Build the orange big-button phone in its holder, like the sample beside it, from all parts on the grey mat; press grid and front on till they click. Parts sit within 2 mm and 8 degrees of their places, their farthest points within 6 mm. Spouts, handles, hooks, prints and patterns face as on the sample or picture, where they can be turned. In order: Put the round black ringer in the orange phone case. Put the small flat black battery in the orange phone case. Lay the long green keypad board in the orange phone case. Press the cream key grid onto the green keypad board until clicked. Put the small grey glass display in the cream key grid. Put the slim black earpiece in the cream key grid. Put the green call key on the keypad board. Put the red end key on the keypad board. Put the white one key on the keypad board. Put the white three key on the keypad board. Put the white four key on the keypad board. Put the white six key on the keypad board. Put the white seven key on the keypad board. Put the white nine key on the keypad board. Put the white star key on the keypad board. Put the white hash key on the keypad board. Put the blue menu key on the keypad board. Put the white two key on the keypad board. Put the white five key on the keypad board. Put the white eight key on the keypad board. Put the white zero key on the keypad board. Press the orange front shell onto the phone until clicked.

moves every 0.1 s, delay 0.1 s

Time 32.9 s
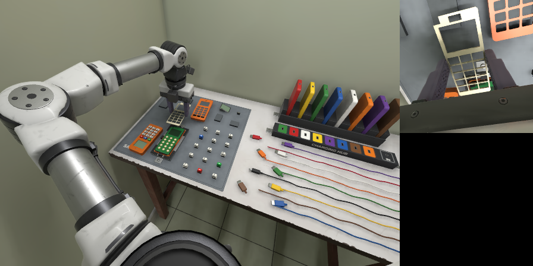C547 R478620384499600503595502469052e432552306

R489501447500503500500
R490503453501503500500e476501462
R493505466501503500500e481511473
R496506480e487515485
R499504492e494509495
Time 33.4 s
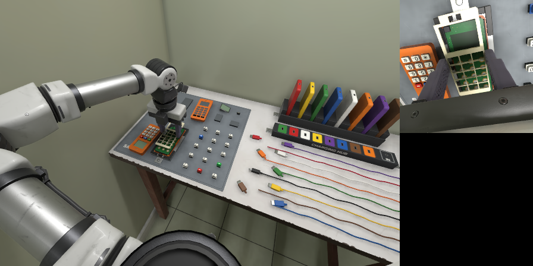C547 R473621360499600505593503464052e419550287

hold
hold
hold
R500503500500501500500
R500505500
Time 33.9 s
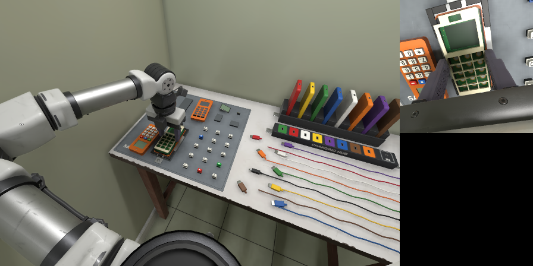C547 R473622358499600505593503463052e418552285

R501505498
R501502497500500499500
R500501498499500499500
R500502499498500499500
R500504500497500499500
